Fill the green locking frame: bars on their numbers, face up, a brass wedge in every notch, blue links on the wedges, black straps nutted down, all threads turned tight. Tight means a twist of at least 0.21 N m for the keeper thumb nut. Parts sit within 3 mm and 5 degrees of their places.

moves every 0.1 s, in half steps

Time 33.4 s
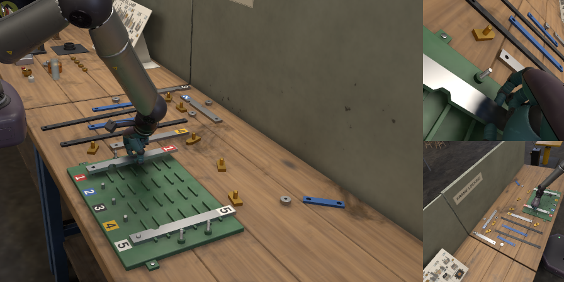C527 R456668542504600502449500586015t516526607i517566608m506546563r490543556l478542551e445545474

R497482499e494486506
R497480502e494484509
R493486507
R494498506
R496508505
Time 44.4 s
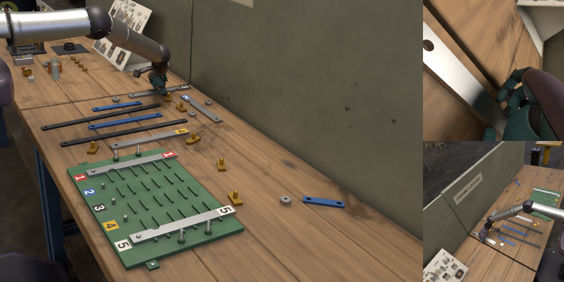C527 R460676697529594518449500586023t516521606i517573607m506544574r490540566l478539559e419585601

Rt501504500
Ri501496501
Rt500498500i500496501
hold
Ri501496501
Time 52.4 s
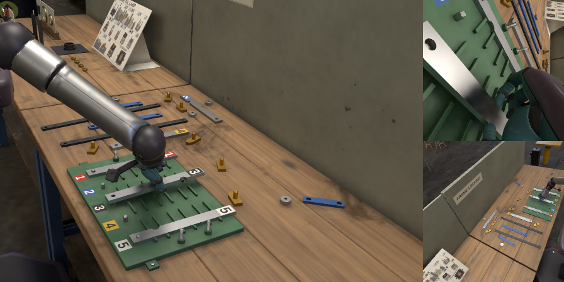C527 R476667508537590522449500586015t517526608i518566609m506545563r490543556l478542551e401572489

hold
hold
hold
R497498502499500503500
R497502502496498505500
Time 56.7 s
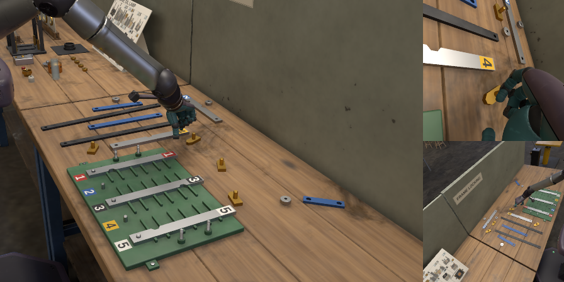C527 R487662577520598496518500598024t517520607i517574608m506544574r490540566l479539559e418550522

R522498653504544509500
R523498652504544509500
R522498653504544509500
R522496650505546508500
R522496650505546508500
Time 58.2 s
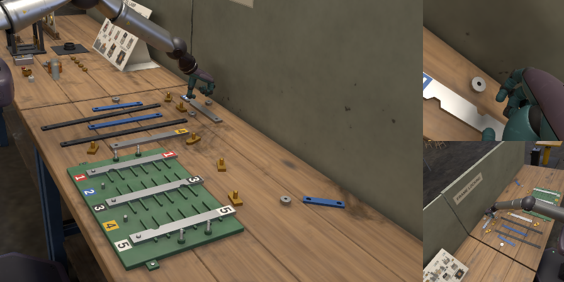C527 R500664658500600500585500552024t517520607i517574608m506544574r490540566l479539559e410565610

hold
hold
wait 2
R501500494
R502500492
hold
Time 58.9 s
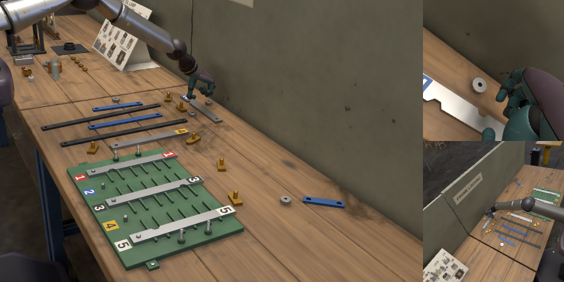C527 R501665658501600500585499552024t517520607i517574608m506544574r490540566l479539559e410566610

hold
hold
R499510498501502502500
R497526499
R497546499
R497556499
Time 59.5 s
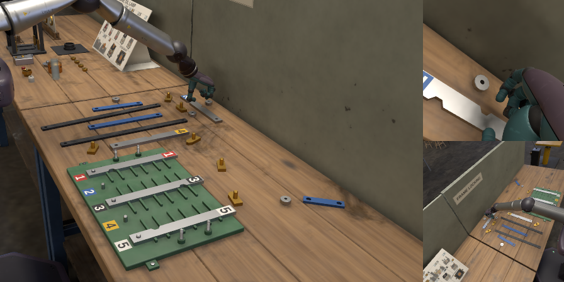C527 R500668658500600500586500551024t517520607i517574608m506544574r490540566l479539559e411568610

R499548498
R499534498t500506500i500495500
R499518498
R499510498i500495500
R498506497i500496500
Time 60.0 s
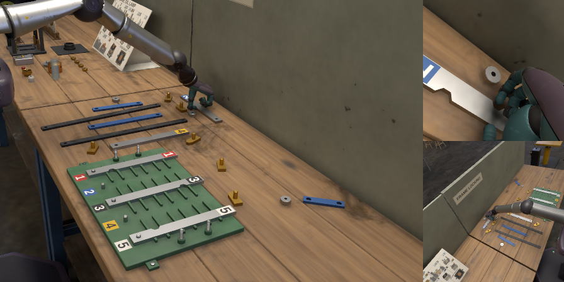C527 R500676658500600500586500551017t517525607i517570608m506544574r490540566l479539559e412574610

R498506497
hold
R499504498t500500499i501497499
Rt500503498i501495498m500500497r500500497l500500498
Rt501508497i502490496
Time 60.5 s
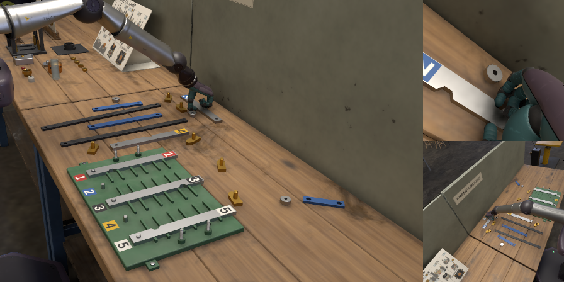C527 R500677658500600500586500551013t517526606i518565607m506544573r490540566l479539559e412575610

Rt501513495i502487494m500500497r500500497l501500497
Rt502515494i503486493m500500497r500500497
Rt501511496i502491496m500500497l501501498
R499500498t501514495i502487495m500500497r500500497l501500498
Rt500515494i501485493m500500497r500500497l500500498
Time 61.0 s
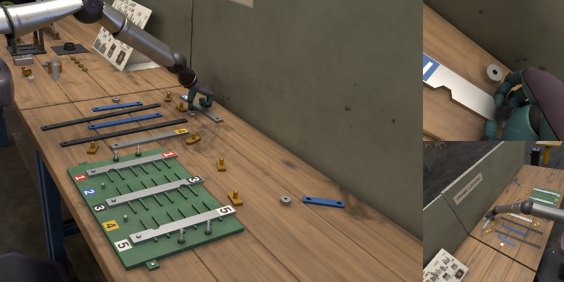C527 R500677658500600500586500551009t518530606i519562607m506544568r490540561l479540555e412575610

Rt501516492i502483491m500500497l500500498
Rm500500497r500501497l500500498
R499502498m500500497l500501498
Ri503483490l500501498
hold
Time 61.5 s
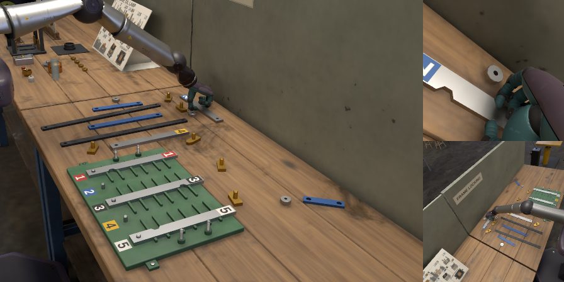C527 R500676658500600500586500551009t517530607i518562608m506544564r490541557l478541552e412575610

R499496496m500501499r500501499l500501499
R500486493500502500500
R497466481500506500500
R491444465500512500500t502516491r500501499e483438504
R484418439502520499500e473404503
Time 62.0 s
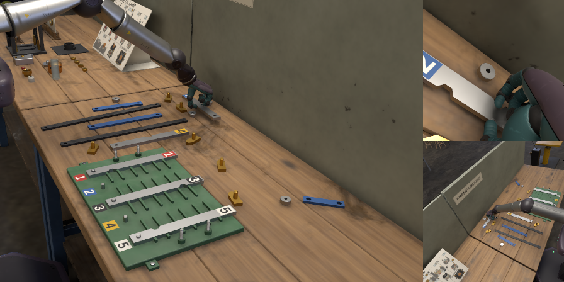C527 R500672655500600500588500548009t518530607i518562608m506545563r490542556l478542551e411570610

R476404413502528499500
R471418387503536501500
R470440374501542502500
R467468366501544502500
R467484366501546502500
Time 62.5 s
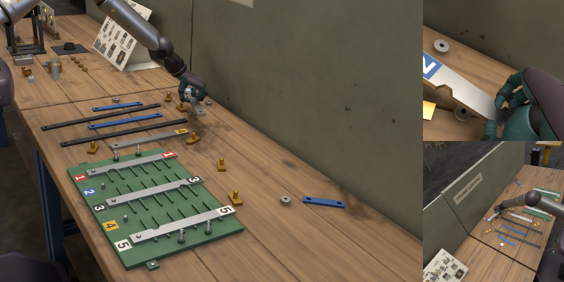C527 R493660632500600502597500523009t518530607i518562608m506545563r490542556l478542551e404549608

R466490364500546500500
R466494364500546500500
R466494364500544500500
R466496364501544502500
R466496364501544502500
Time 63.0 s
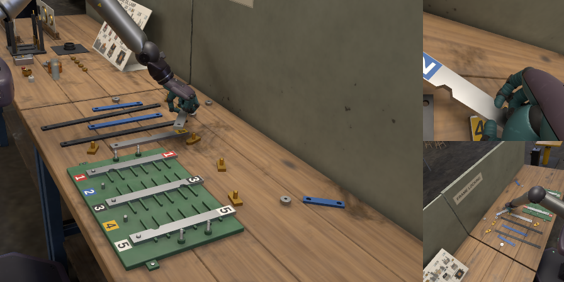C527 R486659605500600503600500491009t518530607i518562608m506545563r490542556l478542551e401541606

R466496364502546499500
R466496364502546499500
R466496364502546499500
R466496364500544500500
R464496365500544500500
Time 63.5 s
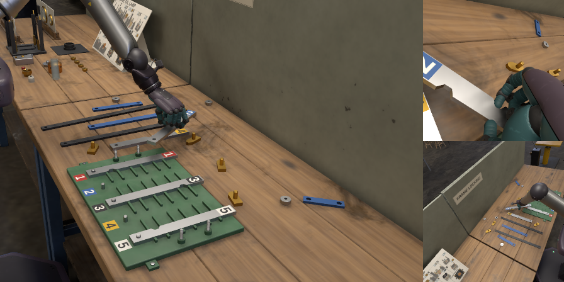C527 R480659580502600504593500462009t518530607i518562608m506545563r490542556l478542551e401537602

R464496365500544500500
R464496368500544500500
R464496365500544500500
R464496368502544499500t500516491i504483488r499501500
R464498365502544499500
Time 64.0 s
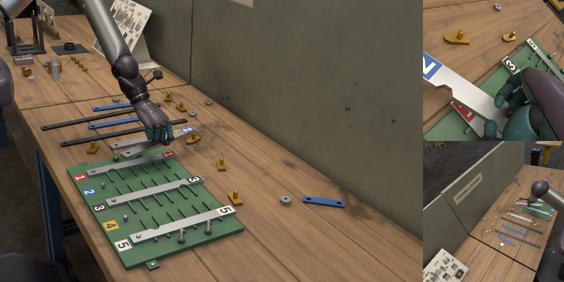C527 R472659550503600504574500433009t518530607i518562608m506545563r490542556l478542551e405537597

R464500368502544499500
R467508376500542500500
R469516391500538500500
R477520417499528498500
R484518443499520498500
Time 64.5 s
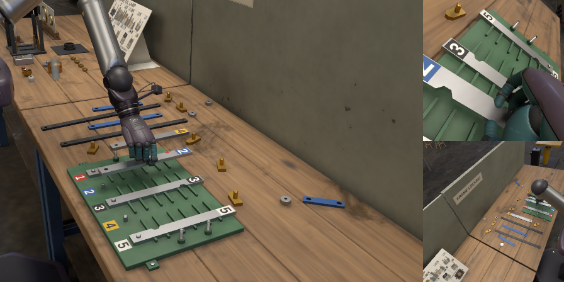C527 R466663527505600503553500415009t517530607i518562608m506545563r489543556l478542551e412542591

R489510469
hold
R497498495
hold
hold
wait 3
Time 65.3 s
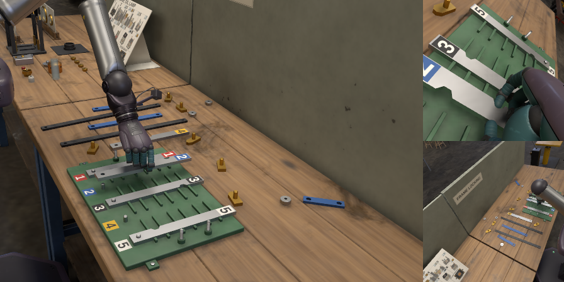C527 R465664524505600503551500414009t517530607i518562608m506545563r489543556l478542551e414544589

R497496502
hold
hold
R496494501
hold
R497494499
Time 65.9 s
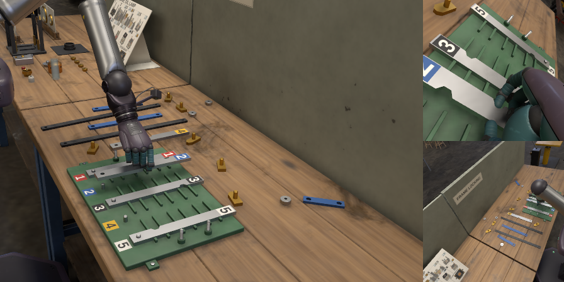C527 R465664525505600503551500414009t517530607i518562608m506545563r489543556l478542551e413543590

hold
R496500498502500499500
R496506498504500495500
R494510499506500491500t500515491i504482487e514466419
R496512498506500491500e515466406
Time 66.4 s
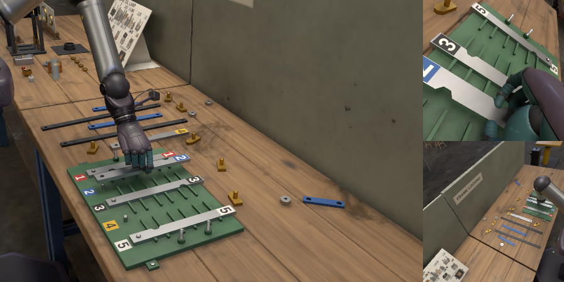C527 R464665525507600504551500414009t517530607i518562608m506545563r489543556l478542551e415541584

R497510499504500492500
R498512501
R498510501
hold
hold
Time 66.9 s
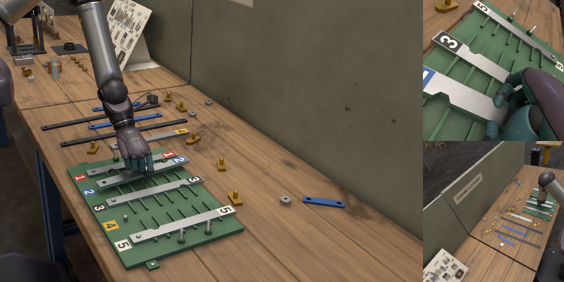C527 R465669525510599506551500414009t516530607i519562608m506545563r489543556l478542551e417539573

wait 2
R497488499
R497480502501500497500
R492476505502500496500
R487478513504500492500
R489488512504500492500
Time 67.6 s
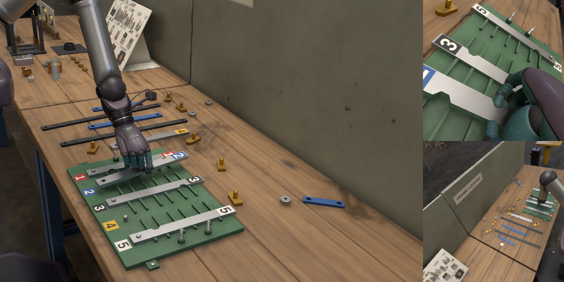C527 R464666526512599507551500414009t516530607i519562608m506545563r489543556l478542551e415536572

R492500510
R495510503
R497514502502500499500
R496510501
R497504499
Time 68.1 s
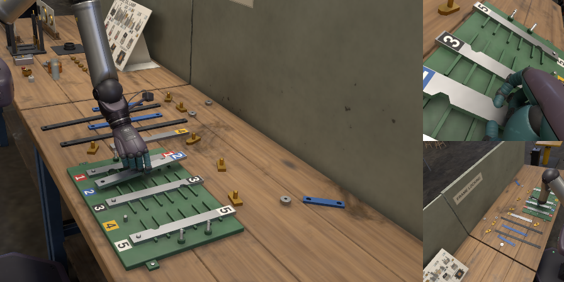C527 R463668528514599509551501414009t516530607i519562608m506545563r489543556l478542551e416536567

hold
hold
hold
R499496498497502499500
R501496494496506501500
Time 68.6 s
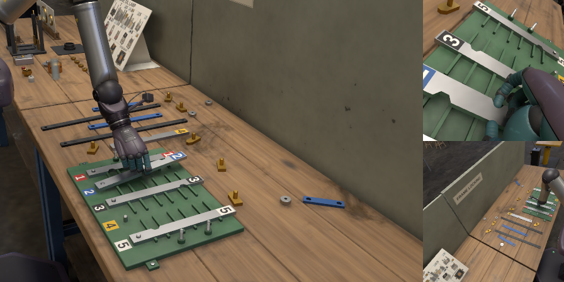C527 R463669527514599508550500414009t516530607i519562608m506545563r489543556l478542551e416536567

R503498493492510503500
R504498492489512502500
R503498493489512502500
R503498493491510501500t502515492
R502504496494506502500
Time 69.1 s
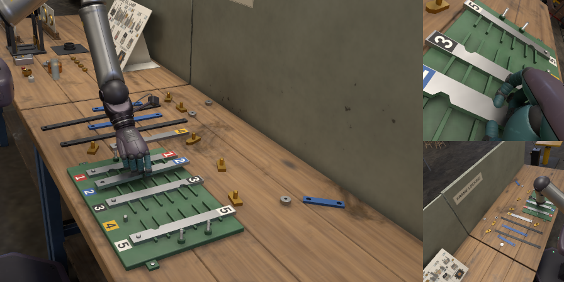C527 R464669526513599501543496410009t516530607i519562608m506545563r489543556l478542551e416543582

R501512497e503534534
R499516498495500503500e504536531
R499514498496500505500
hold
hold
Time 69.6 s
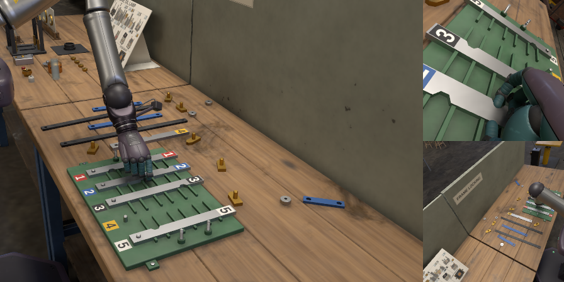C527 R465673525510600499543495410009t516530607i519562608m506545563r489543556l478542551e417551591

R497496499
hold
hold
R497500499t501508497i501490494
Rt501500500i500499500
Rt500498500i500502500
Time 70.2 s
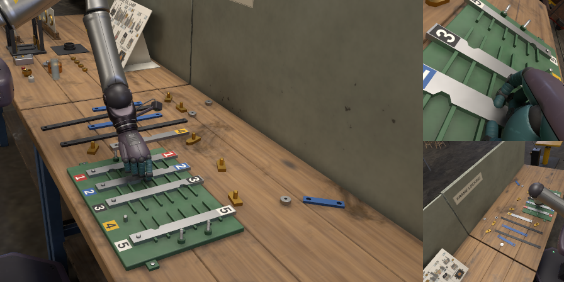C527 R465673525510599499543494410009t516530607i518563609m506545563r489543556l478542551e417551591

Rt500495500i500504500
Rt499489499i499511499m500499503r500499502l500499501
Rt500490500i499511499m500499507r500498504l500500503
Rt500495500i498507499m500498507r500499503l500499503
Rt501499500m500499507r500499506l501498506
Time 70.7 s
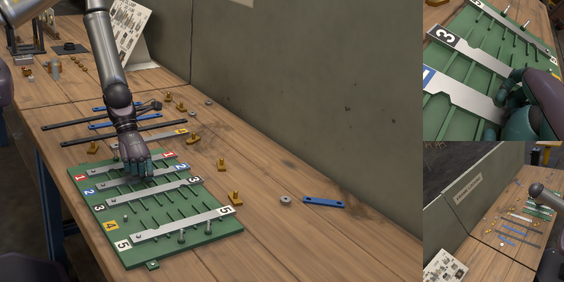C527 R465673525510599499543494410024t516519607i517574608m506543570r490541560l478541554e417551591

Ri499499500m500500505
Rr500499505l500500503
Rl501500502
Rt500501500m500500501
Rr500500501l501500501
Rl500500501
R499498498
R499488498e496494501
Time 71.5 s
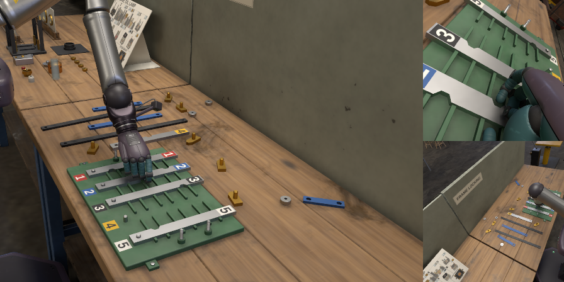C527 R465673526510599499543494410023t516520606i516573608m506543574r490540566l478539559e417551591

R498474501e491476494
R496456512e486434457
R495442529500498500500t500499500i500501500e476408437
R495448558499498503500e472410442
R495462587501496504500e468432469
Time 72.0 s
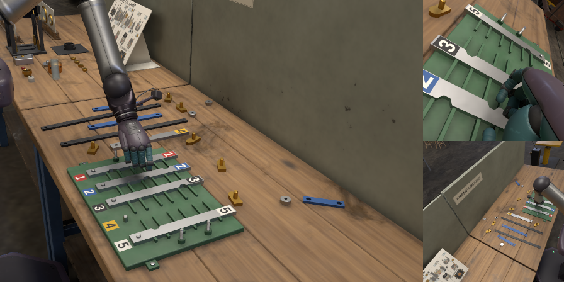C527 R465665530510599499544494410024t516520606i516574608m506543574r490540566l478539560e413539584

R494482619502494506500e471456493
R493494639503494508500e476472506
R492498649501492509500
R492498651501494509500
R492498651500492507500
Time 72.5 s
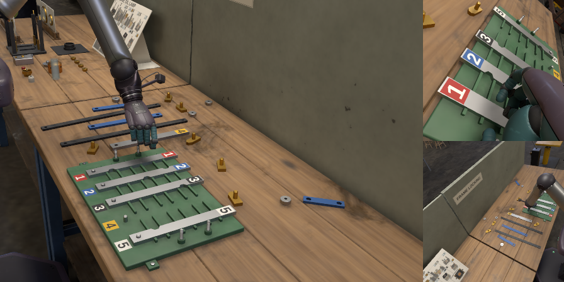C527 R464662557505600499548497412024t516520607i516574608m506543574r490540566l478539560e408532585

R492498649502494506500
R492502637502494506500
R494508619502494506500e496518531
R495512587
R495514558
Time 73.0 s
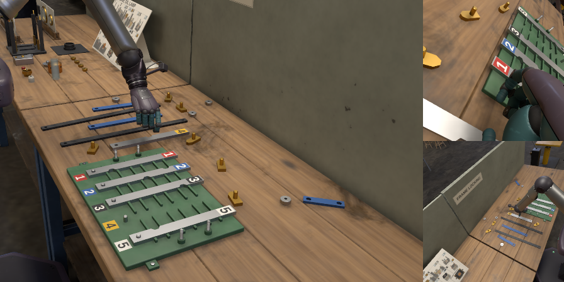C527 R463663585501600500552499414024t516520607i516574608m506543574r490540566l478539560e406534591

R496512531
hold
hold
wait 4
R499498496
hold
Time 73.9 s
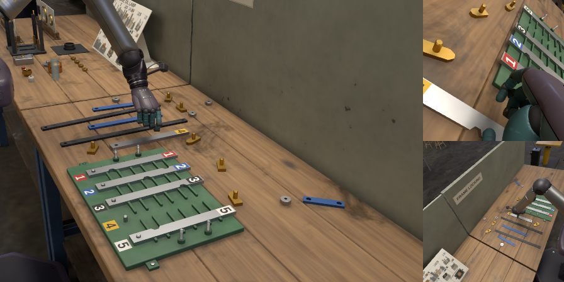C527 R463665589501600500552500414024t516520607i516574608m506543574r490540566l478539560e406536593

hold
R501514497501500502500
R501532497
R501552497
R501560497
